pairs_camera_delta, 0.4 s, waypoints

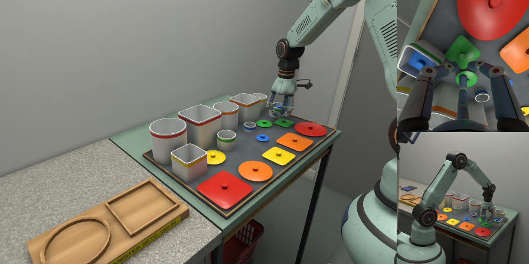R 334 -78 1011, 3 87 48, -59 41 -70, 22, tips 0 -19 147, 17 10 146, -17 10 147. Base. Camera 1393, -3 -88 -48

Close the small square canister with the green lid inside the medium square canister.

position x=+16 y=+13 z=+6 rotation rx=+0.0 ry=-0.1 rz=+0.0 grip=+1 thumb thumb_x=+0 thumb_y=+0 thumb_z=+0 index index_x=-1 index_y=+0 index_z=+0 middle middle_x=+0 middle_y=+0 middle_z=+0 | base forward=+0 left=+0 turn_left=+0.0
